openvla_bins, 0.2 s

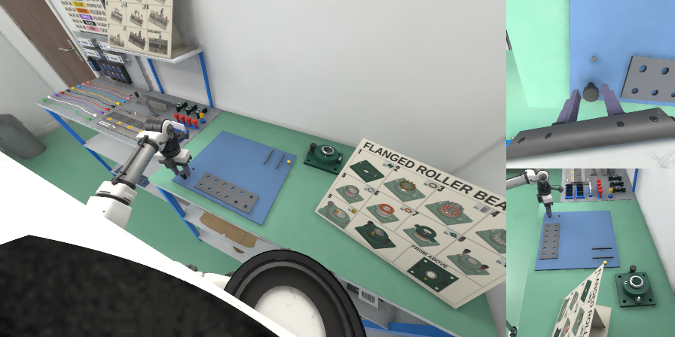R -295 18 702, 0 64 77, 99 12 -9, 40. Base. Head 26 50. Camera 1443, 0 -64 -77

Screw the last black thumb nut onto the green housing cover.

128 128 128 128 129 127 44 128 128 128 128 128
